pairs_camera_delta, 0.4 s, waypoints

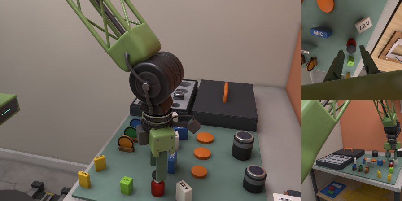R 17 170 636, 2 90 44, 24 43 -87, 44. Base. Camera 1332, -1 -90 -44

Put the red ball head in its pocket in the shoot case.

position x=+1 y=+21 z=+12 rotation rx=+0.0 ry=-0.2 rz=+0.4 | base forward=+0 left=+0 turn_left=+0.0
